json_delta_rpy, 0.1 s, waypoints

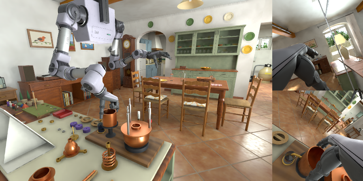R 349 -272 169, 0 0 -100, 4 100 0, 94, tips 15 -8 124, 25 101 125, 5 101 125, -11 40 64, -27 39 57. L 457 249 426, 66 -26 -71, -75 -13 -65, 96, tips 15 12 123, 26 -105 124, 5 -106 125, -16 -106 122, -40 -102 103. Base. Camera 836 -771 467, -51 83 -25, 85 52 -1

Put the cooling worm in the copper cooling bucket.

{"right": {"position": {"x": 0.0, "y": 0.0, "z": 4.0}, "rotation": {"roll": -0.1, "pitch": -0.2, "yaw": 0.4}, "thumb": {"thumb_x": -0.1, "thumb_y": 0.4, "thumb_z": 0.0}, "index": {"index_x": 0.2, "index_y": -0.1, "index_z": 0.0}, "middle": {"middle_x": 0.0, "middle_y": -0.3, "middle_z": 0.0}, "ring": {"ring_x": -0.3, "ring_y": 0.0, "ring_z": 0.3}, "little": {"little_x": -0.2, "little_y": -0.3, "little_z": 1.5}}, "left": {"position": {"x": 0.0, "y": -0.1, "z": -0.3}, "rotation": {"roll": 0.2, "pitch": -0.2, "yaw": -0.2}}, "base": {"forward": 0.1, "left": 0.1, "turn_left": 0.0}}
